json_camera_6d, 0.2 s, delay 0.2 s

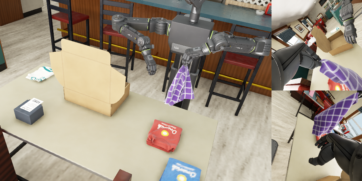R 99 -127 1586, -9 81 57, 56 52 -65, 45, tips 13 11 105, 17 68 106, 4 68 105, -10 69 102, -23 70 91. L 267 -148 1285, -36 76 54, 93 33 16, 0, tips 12 -30 105, 17 -40 105, 2 -42 106, -10 -38 102, -23 -40 92. Base. Camera 1031, 9 -81 -58
{"right": {"position": [0.099, -0.127, 1.586], "rotation": [0.824, -0.263, 0.503, 0.560, 0.519, -0.646], "gripper": 0.045, "thumb": [0.013, 0.011, 0.105], "index": [0.017, 0.068, 0.106], "middle": [0.004, 0.068, 0.105], "ring": [-0.010, 0.069, 0.102], "little": [-0.023, 0.070, 0.091]}, "left": {"position": [0.267, -0.148, 1.285], "rotation": [0.056, -0.563, 0.824, 0.931, 0.327, 0.160], "gripper": 0.000, "thumb": [0.012, -0.030, 0.105], "index": [0.017, -0.040, 0.105], "middle": [0.002, -0.042, 0.106], "ring": [-0.010, -0.038, 0.102], "little": [-0.023, -0.040, 0.092]}, "base": [0.000, 0.000, 0.000]}

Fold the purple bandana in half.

{"right": {"position": [0.099, -0.127, 1.586], "rotation": [0.824, -0.263, 0.502, 0.560, 0.519, -0.646], "gripper": 0.045, "thumb": [0.013, 0.010, 0.105], "index": [0.018, 0.068, 0.106], "middle": [0.003, 0.068, 0.105], "ring": [-0.010, 0.069, 0.102], "little": [-0.023, 0.070, 0.091]}, "left": {"position": [0.270, -0.149, 1.291], "rotation": [0.327, -0.512, 0.794, 0.890, 0.449, -0.077], "gripper": 0.000, "thumb": [0.015, -0.055, 0.094], "index": [0.016, -0.027, 0.099], "middle": [0.004, -0.034, 0.102], "ring": [-0.010, -0.038, 0.102], "little": [-0.023, -0.040, 0.092]}, "base": [0.000, 0.000, 0.000]}
